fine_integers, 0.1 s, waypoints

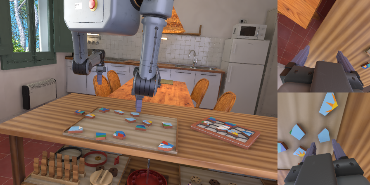R 303 19 64, 0 -1 -100, 70 71 -1, 56. L 389 495 133, 0 0 -100, -57 -82 0, 94. Base. Camera -558 -682 423, 75 62 -23, 65 -76 7
30284,1865,6376,11941,29027,-119,5608,38922,49493,13290,29977,-9295,5,9400,0,0,0

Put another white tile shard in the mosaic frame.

29885,2667,6176,11454,29285,-17,5608,38894,49475,13277,30061,-9086,-34,9400,0,-6,3
